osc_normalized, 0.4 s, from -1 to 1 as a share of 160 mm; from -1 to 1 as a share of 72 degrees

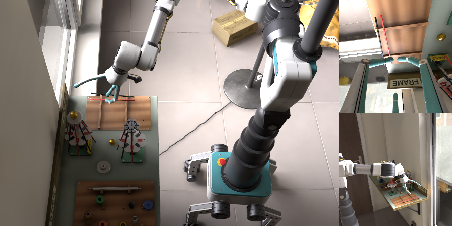R 637 -92 81, 32 -1 -95, 51 85 17, 88, tips 0 -13 199, 11 6 200, -108 63 186. Base. Camera 421 857 1493, -3 -53 -84, -100 -5 6

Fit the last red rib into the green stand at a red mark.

[0.031, -0.070, -0.147, -0.005, -0.016, 0.038, -0.01, 0.000, 0.000, 0.000, 0.000, 0.000, 0.000, 0.000, 0.000, 0.000, 0.000, 0.000, 0.000]
